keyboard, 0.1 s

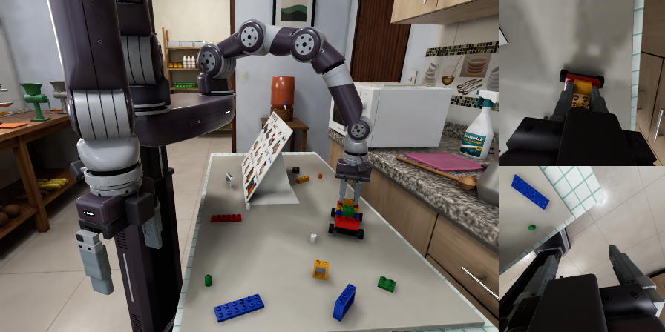R -180 277 334, 1 100 0, -35 0 -94, 94. L 313 379 742, 0 100 0, 94 0 -34, 31. Base. Camera 1262, 0 34 94, 100 -1 0

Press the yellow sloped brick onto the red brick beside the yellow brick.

L> f1 x9
